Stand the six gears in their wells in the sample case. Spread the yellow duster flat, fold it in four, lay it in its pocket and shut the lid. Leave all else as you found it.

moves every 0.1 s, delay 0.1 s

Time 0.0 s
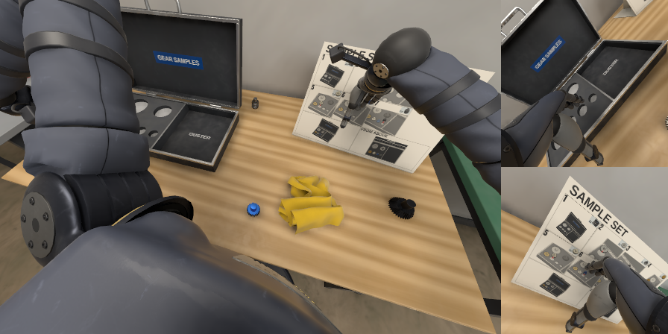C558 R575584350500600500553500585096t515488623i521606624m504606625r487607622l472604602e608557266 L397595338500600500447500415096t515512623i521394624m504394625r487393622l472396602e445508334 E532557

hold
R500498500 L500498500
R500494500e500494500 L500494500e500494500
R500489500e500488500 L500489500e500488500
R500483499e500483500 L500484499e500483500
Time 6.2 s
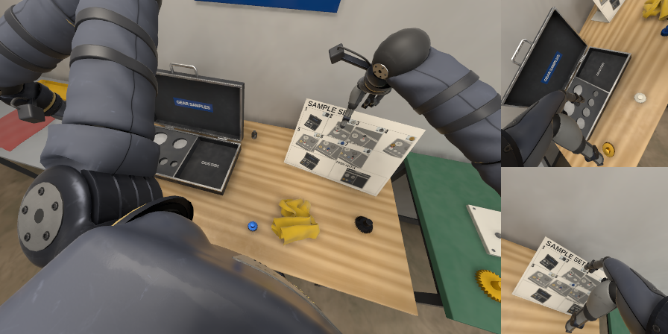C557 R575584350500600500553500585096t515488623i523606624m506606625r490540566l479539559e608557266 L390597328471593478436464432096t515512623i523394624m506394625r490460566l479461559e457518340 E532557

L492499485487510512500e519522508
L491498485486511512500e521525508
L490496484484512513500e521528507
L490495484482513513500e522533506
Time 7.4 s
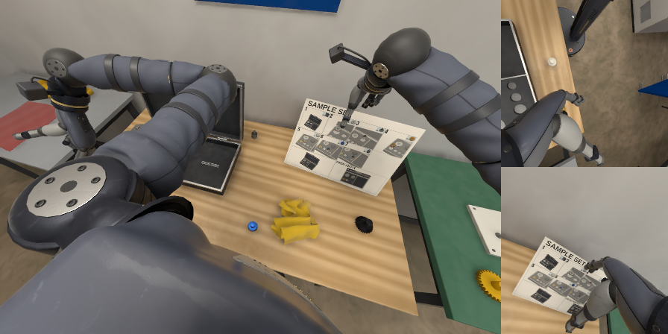C558 R575584350500600500553500585096t515488623i523606624m506606625r490540566l479539559e608557266 L376583310411526463460417538096t515512623i523394624m506394625r490460566l479461559e484565341 E532557

L497484498469515509500e514552480
L497484501470514510500e510553476
L496483505475512514500e505553473
L494483509482511519500e499551471
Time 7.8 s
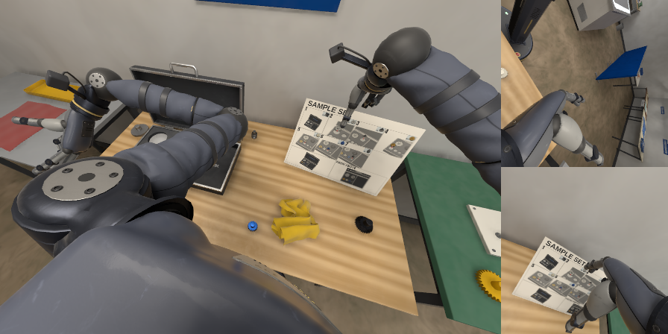C558 R575584350500600500553500585096t515488623i523606624m506606625r490540566l479539559e608557266 L374576311403501476481435574096t515512623i523394624m506394625r490460566l479461559e488583334 E532557

L493483512491511524500e493549469
L494483516498512526500e488547467
L496484519501514527500e484545465
L498487521502517526500e482542461
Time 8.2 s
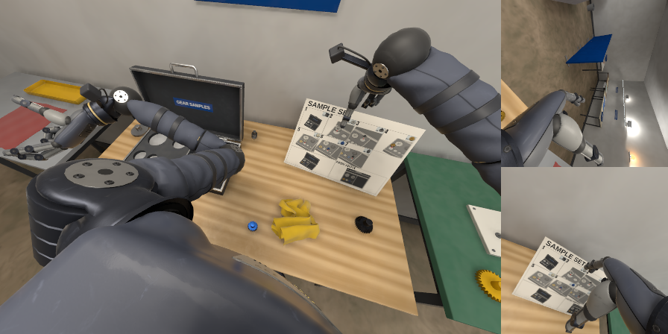C557 R575584350500600500553500585096t515488623i523606624m506606625r490540566l479539559e608557266 L372566319409459496522445580096t515512623i523394624m506394625r490460566l479461559e484609317 E532557

L502491523503519524500e481539458
L505495524503521522500e479536455
L506499525501523519500e477532453
L508504524501524517500e476527450
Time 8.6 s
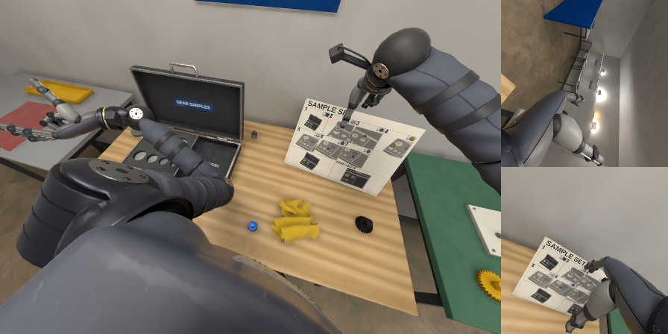C558 R575584350500600500553500585096t515488623i523606624m506606625r490540566l479539559e608557266 L374562329427433517558454568096t515512623i523394624m506394625r490460566l479461559e477622303 E532557

L510509524500526514500e475523448
L512514523499527511500e474519447
L513519520498526508500e473513446
L513524518497526506500e473508446
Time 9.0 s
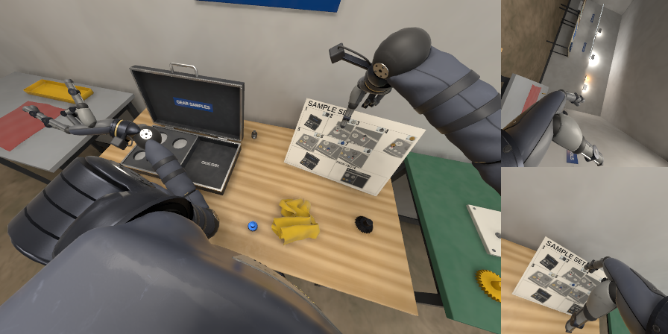C558 R575584350500600500553500585096t515488623i523606624m506606625r490540566l479539559e608557266 L380568342456421543589470535096t515512623i523394624m506394625r490460566l479461559e463633275 E532557

L512529515496527503500e472503445
L512534511496527499500e473499445
L513540509496528495500e474494446
L516548512497532488500
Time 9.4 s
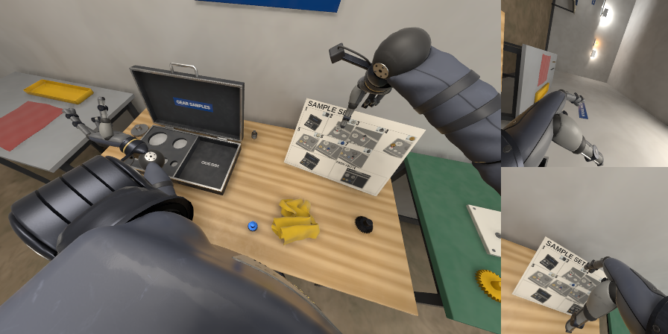C557 R575584350500600500553500585096t515488623i523606624m506606625r490540566l479539559e608557266 L387583348478424561595469497096t515512623i523394624m506394625r490460566l479461559e452633251 E532557

L524551519499537481500
L541543532497541481500e482491476
L561522544492541493500e485496495
L579500548489538511500
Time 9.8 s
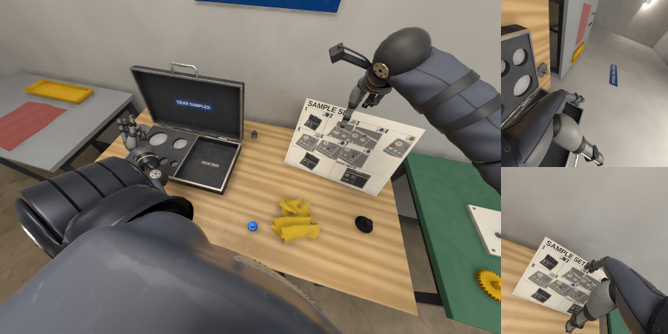C557 R575584351500600500553500585096t515488623i523606624m506606625r490540566l479539559e608557266 L405600362501431572569448450096t515512623i523394624m506394625r490460566l479461559e444629241 E532557

L590486543489534527500
L594482532492531538500
L592485520495529543500e477500525
L584493509498527545500e479498526
